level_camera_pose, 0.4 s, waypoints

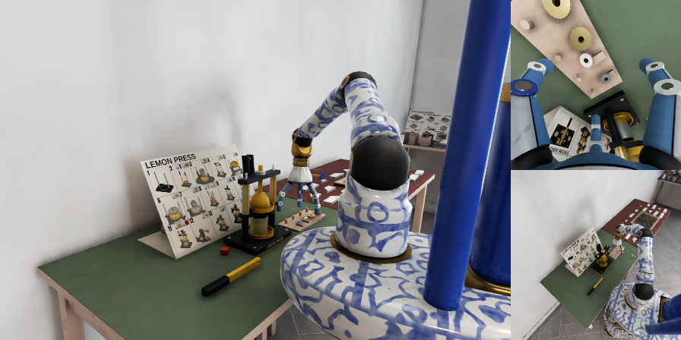R 165 429 1166, -2 98 -17, -18 -17 -97, 134, tips 0 -74 147, 66 38 147, -65 38 147. Base. Camera 493, 1 24 97, 100 -2 0
R541607541498598483482483403134t500500500i500500500m500500500 B500500500

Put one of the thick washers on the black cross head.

R541612534500600501470501405105t500511500i485492500m515491500
